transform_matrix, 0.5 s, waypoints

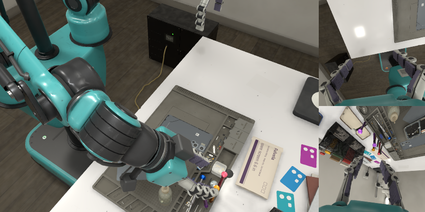R 712 -196 196, 46 41 -79, -67 74 -1, 54. L 482 288 201, 0 0 -100, 0 -100 0, 116. Camera 761 -432 704, -34 52 -78, 84 54 -1
right matrix: -0.578 -0.670 0.465 0.712 -0.534 0.742 0.406 -0.196 -0.617 -0.013 -0.787 0.196; gripper: 0.054
left matrix: 1.000 0.000 -0.002 0.482 0.000 -1.000 0.000 0.288 -0.002 0.000 -1.000 0.201; gripper: 0.116

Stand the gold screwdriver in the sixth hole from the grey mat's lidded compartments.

right matrix: -0.576 -0.671 0.468 0.701 -0.532 0.742 0.408 -0.206 -0.621 -0.014 -0.784 0.244; gripper: 0.116
left matrix: 1.000 0.000 -0.002 0.482 0.000 -1.000 -0.001 0.288 -0.002 0.001 -1.000 0.201
